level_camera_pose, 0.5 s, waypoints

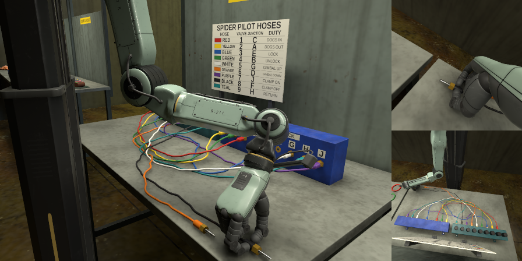R 111 413 518, 13 99 -8, -80 5 -60, 2, tips 22 40 128, 24 70 130, 8 52 79, -13 49 71. Base. Camera 415, 0 29 96, 100 0 0
R528603380513599492420505440002t500500500i500500500m500500500r500500500 B500500500

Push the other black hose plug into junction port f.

R527595380513599492421505439000t501509497i502491496m500501498r500501497
